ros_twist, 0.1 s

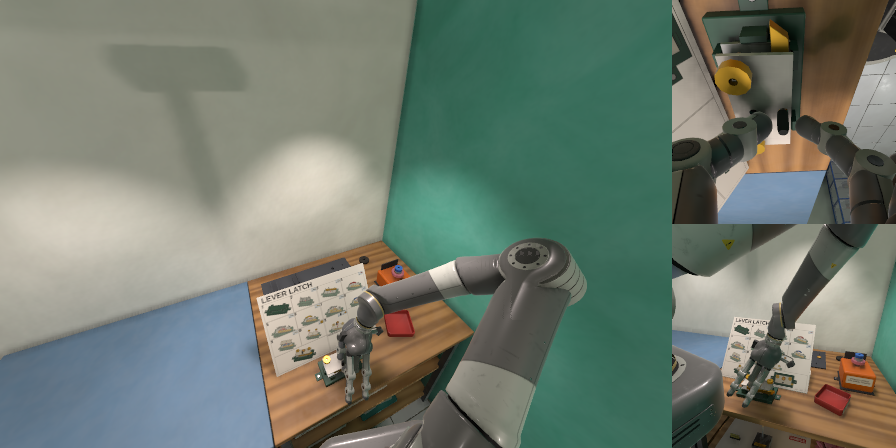R 398 61 77, -12 34 -93, -98 -19 5, 20, tips 0 -23 175, 30 114 166, 0 21 178, -30 113 166. Base. Camera 28 143 906, 82 -13 -56, -15 -99 0

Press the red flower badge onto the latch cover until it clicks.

twist: {linear: {x: 0.004, y: -0.005, z: 0.055}, angular: {x: 0.00, y: 0.00, z: 0.00}}
gripper: {position: 0.021}
thumb: {thumb_x: 0.000, thumb_y: 0.000, thumb_z: 0.000}
index: {index_x: 0.000, index_y: 0.015, index_z: -0.014}
middle: {middle_x: 0.000, middle_y: 0.000, middle_z: 0.000}
ring: {ring_x: 0.000, ring_y: 0.025, ring_z: -0.018}
cmd_vel: {linear: {x: 0.000, y: 0.000}, angular: {z: 0.00}}
